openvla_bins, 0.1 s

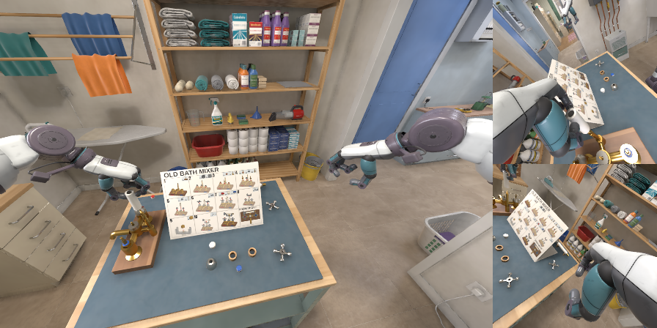R 334 54 561, -2 81 59, -60 -48 64, 18, tips 24 31 133, 26 85 135, 9 55 92. L -399 114 579, 0 81 58, -93 21 -29, 8, tips 24 -38 133, 27 -77 135, 9 -55 79. Base. Camera 707, 0 -81 -59

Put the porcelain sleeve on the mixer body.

128 128 128 128 128 128 39 128 128 128 128 128 128 128 128 128 128 128 128 128 128 128 0 128 128 128 128 128 128 128 128 128 128 128 128
